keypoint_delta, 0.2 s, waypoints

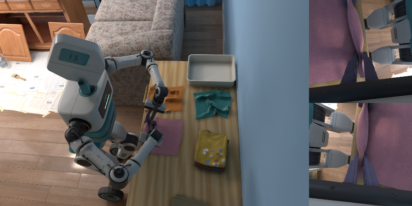R -228 1467 805, -36 87 33, 90 42 -13, 13. L -213 1468 963, -45 87 -21, -89 -43 13, 16. Base. Camera 1493, -9 79 60, 99 11 0

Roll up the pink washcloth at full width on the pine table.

R514506495479482509475489510 L515507503481482494469485496 B500500500
